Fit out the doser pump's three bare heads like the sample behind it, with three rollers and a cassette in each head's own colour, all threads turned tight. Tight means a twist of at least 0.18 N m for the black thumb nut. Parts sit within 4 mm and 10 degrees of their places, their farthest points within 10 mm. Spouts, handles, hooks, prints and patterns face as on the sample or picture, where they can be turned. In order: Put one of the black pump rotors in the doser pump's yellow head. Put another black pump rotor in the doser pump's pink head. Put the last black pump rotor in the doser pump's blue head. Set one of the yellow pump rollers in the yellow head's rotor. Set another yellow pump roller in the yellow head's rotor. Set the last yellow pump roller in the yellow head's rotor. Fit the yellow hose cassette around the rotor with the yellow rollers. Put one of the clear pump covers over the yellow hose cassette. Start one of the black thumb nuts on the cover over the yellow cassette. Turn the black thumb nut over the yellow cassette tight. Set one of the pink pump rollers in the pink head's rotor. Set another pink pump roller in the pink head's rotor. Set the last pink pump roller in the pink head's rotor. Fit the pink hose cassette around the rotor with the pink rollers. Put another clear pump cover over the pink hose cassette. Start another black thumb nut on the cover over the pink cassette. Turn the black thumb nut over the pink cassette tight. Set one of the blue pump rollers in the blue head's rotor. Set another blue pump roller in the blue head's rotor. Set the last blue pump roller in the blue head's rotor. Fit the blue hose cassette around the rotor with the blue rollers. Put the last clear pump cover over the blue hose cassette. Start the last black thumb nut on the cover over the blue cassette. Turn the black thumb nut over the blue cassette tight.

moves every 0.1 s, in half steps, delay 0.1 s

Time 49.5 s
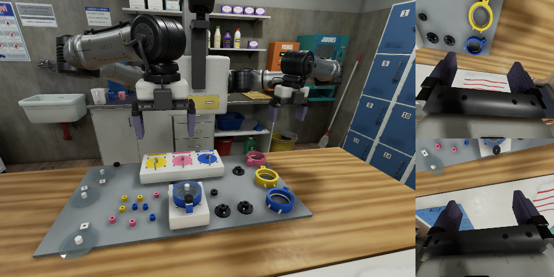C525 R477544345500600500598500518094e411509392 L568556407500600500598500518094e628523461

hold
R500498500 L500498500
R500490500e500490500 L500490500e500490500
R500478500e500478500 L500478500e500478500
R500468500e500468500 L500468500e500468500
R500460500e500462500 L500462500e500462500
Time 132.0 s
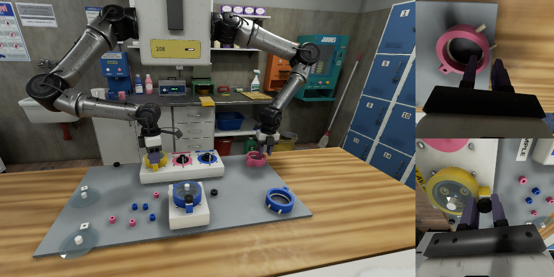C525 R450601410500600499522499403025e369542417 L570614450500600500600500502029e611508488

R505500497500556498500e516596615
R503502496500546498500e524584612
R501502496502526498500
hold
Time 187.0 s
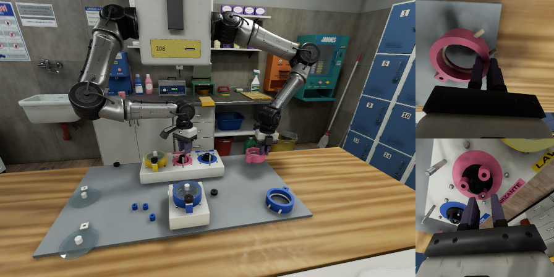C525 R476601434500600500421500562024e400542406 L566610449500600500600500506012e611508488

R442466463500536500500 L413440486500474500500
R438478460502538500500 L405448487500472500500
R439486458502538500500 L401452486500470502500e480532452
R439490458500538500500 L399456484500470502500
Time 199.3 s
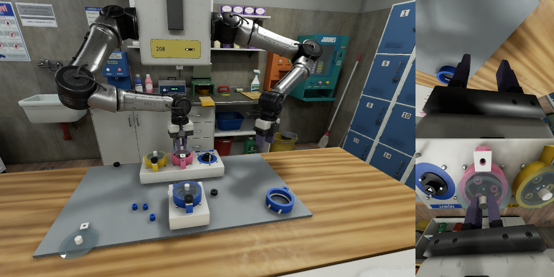C525 R474598430500600500406500465015e402531397 L562593434500600500582500558050e612505485

R500516502
R500518500
R500518500
R500512500
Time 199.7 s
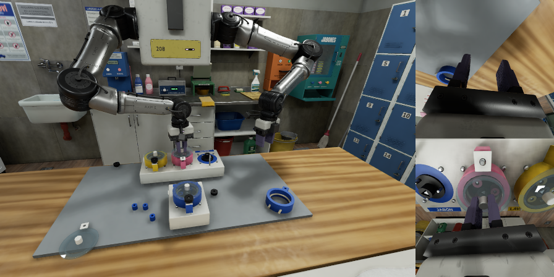C525 R473601430500600500406500465015e402533398 L562593434500600500582500558050e612505485

hold
hold
R500500500500500500510
R500500500500500500509
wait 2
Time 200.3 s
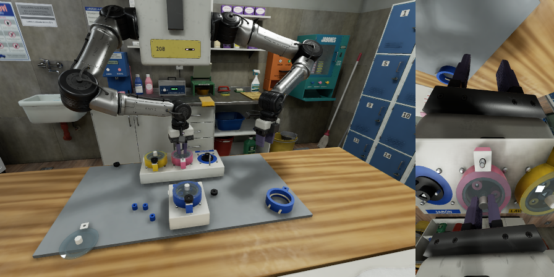C525 R473602431500600500406500465016e402533399 L562593434500600500582500558050e612505485

hold
hold
R500496500 L498500498500498500500
R498480500500502500500 L484504487500494500500
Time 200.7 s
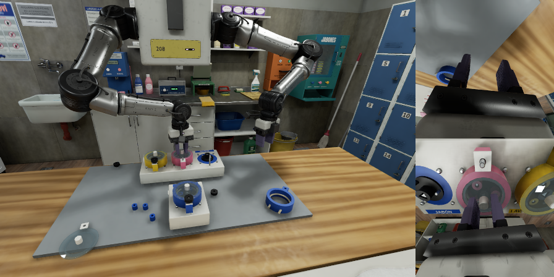C525 R473602431500600500406500465024e402533399 L562593434500600500581500558050e612506485

R494462497500506500500 L466510473500486500491
R483458491500516500500 L443518455500476500500
R472464489500526500527 L429522442500468500500
R463476489500534500500 L419526434500464500500
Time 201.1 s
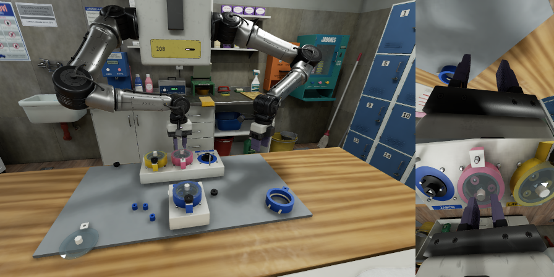C525 R471594429500600500403500475024e398530397 L552596426500600500571500570041e607514475

R461482489500538500500 L417528434500464500500e447558421
R461488489502540500500 L417528434500464500500
R460490487500538500500 L419526432498464500500
R460492487500538500500 L419528434500464500500
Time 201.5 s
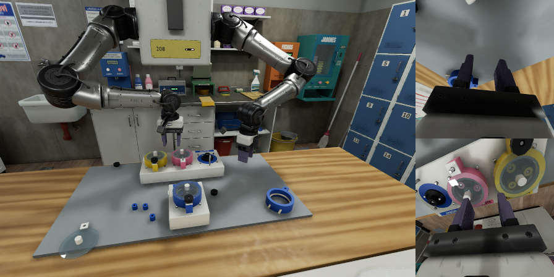C525 R462591427500600500400500503051e387530399 L535602412500600500551500586041e595526460

R460494487500538500500 L419532434500466500500
R462494487500540500500 L419534434498466500500
R462496487500540500500 L420536437498466500500e417542444
R462496487500538500500 L425540442500466500500e418536450
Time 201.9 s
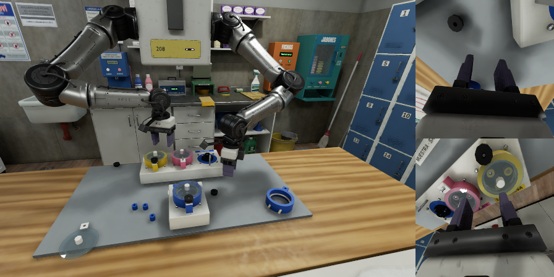C525 R453590424500600500406500534051e377530402 L516610397500600500525500597041e578537448

R460498487500538500500 L433542445500470500500e418532459
R460498487500538500500 L454542463500480500500
R461498489500540500500 L477536482498490500500
R464500487500540500500 L495522495
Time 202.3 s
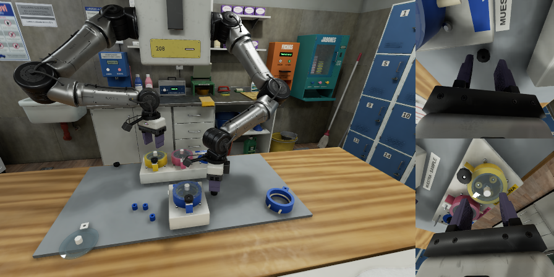C525 R446589421500600500417500556051e367529407 L507617390500600501512499599041e564542442

R462500487500538500500
R460500487500538500500
R460500487500538500500
R462500487500538500500
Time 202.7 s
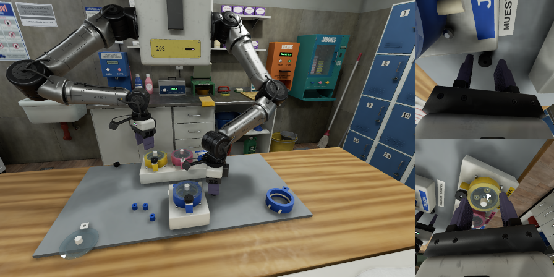C525 R437589418500600500439500579051e358527412 L507618390500600500512500599041e564543442

R462500487500540502500
R461502489500540502500
R460502487500538500500
R460502487500538500500
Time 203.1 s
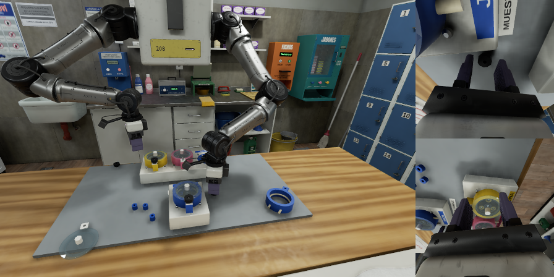C525 R430590416500600500460500592051e350525417 L508618390500600500512500599041e564543442

R460502487500538500500
R462502487500540500500
R460502487500540500500
R460502487500538500500
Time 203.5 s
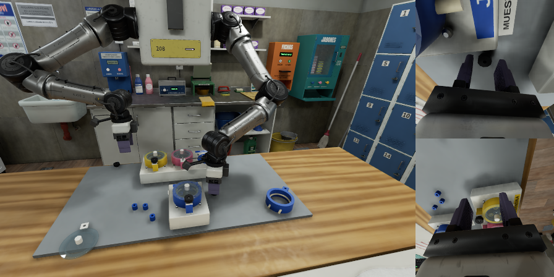C525 R420590413500600500491500600051e343522422 L507618390500600500512500599041e564543442

R460502487500538500500
R462502487500538500500
R462502487500538500500e475478516
R460502487500540500500
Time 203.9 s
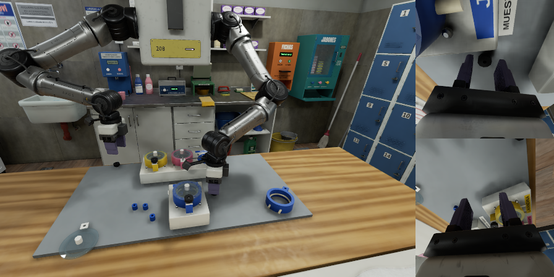C525 R413590410500600500516500599051e337519426 L507618390500600500512500599041e564543442

R460502487500540500500
R462504487500538500500
R461504489500538500500
R462504487500538500500
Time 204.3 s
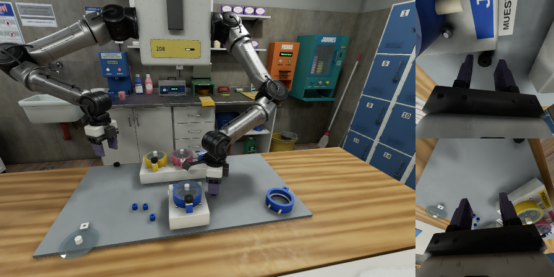C525 R405591408500600500543500590051e332515431 L508618390500600500512500599041e564543442

R460504487500540500500
R460504487500540500500
R462504487500538500500
R462504487500538500500
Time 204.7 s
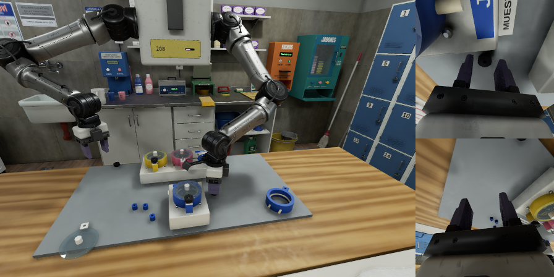C525 R397592405500600500566500575051e329511435 L507618390500600500512500599041e564543442

R464504487500536500500
R469504490500528500500
R479504494500520500500
hold
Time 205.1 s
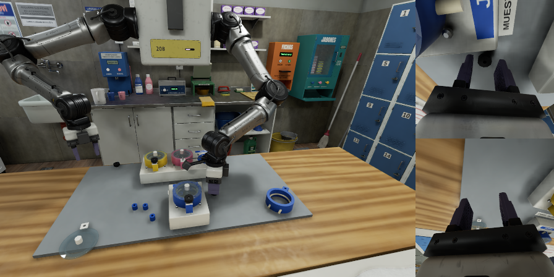C525 R390593403500600500581500559051e326509437 L507618390500600500512500599041e564543442

hold
R500500500500500500500
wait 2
L500508500
L502516500
L502526500
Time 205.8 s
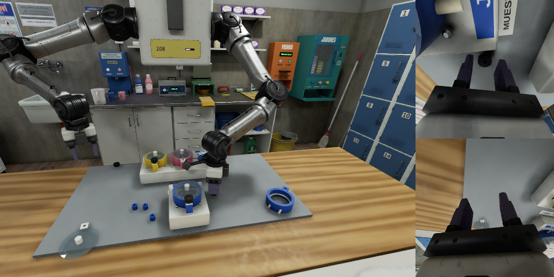C525 R390593403500600500582500558051e326509437 L508620390500600500512500599041e564544442

L500528500
L498518500
hold
L502500498
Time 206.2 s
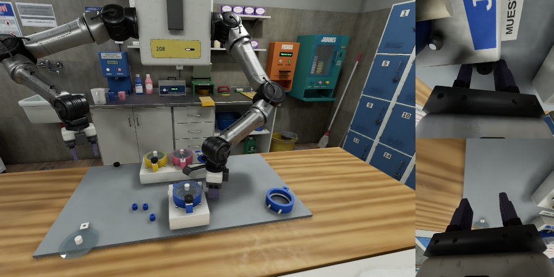C525 R390593403500600500582500558051e326509437 L507624390500600500512500599041e562545442

L502500498500498500460
hold
hold
hold
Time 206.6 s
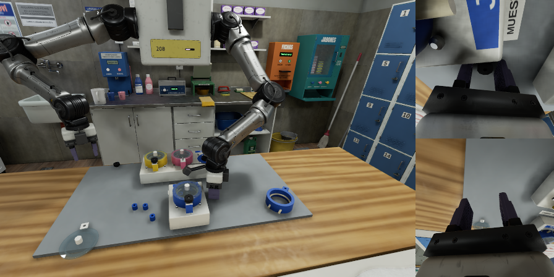C525 R390593403500600500582500558051e326509437 L508624390500600500511500599032e562545442

hold
hold
hold
hold
L500478500
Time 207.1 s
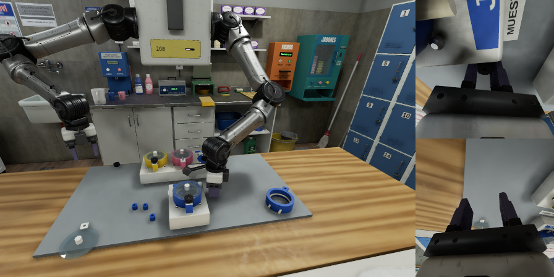C525 R390593403500600500582500558051e326509437 L508623390500600500511500599025e562545442

L500454502
L495432503e528474491
L486424512
L465422526
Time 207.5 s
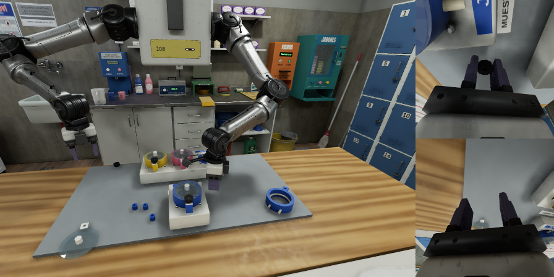C525 R390593403500600500582500558051e326509437 L506609392500600500511500599025e567541441

L443426544
L429432556
L422438561e478502486
L419444563
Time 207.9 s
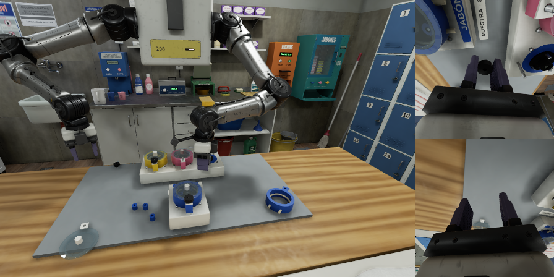C525 R390593403500600500582500558051e326509437 L493597402500600500511500599025e565541440

L419452563
L429466554
L443484544
L467506526
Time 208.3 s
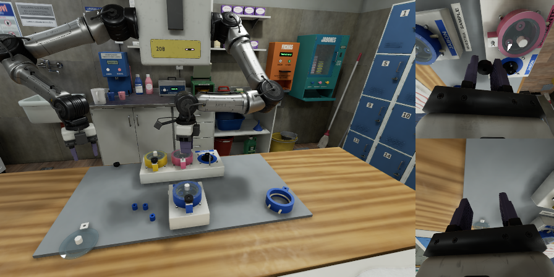C525 R390593403500600500582500558051e326509437 L478589414500600500511500599025e557544438

L486520512
L498518502
L500508500
hold
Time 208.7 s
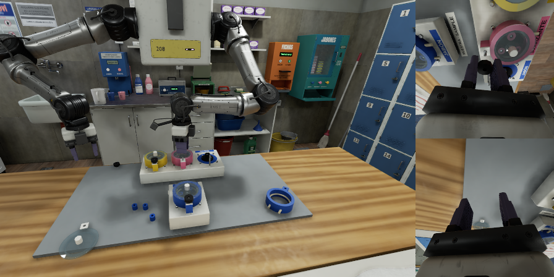C525 R390593403500600500582500558051e326509437 L477592414500600500511500599025e555546439

hold
L500510500
L500520500
L500526502e500502502
L500524500
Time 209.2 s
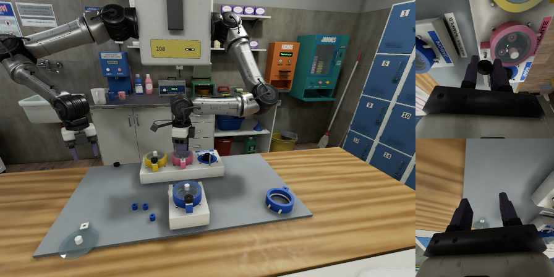C525 R390593403500600500582500558051e326509437 L477595415500600500511500599025e555546439

L500520498
L500518500
L500518502
L500516500
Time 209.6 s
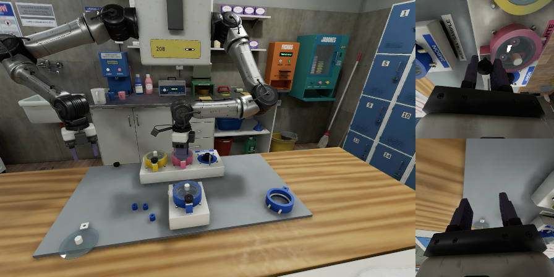C525 R390593403500600500582500558051e326509437 L477600415500600500511500599025e554547440

L500510500
L500504500
hold
hold
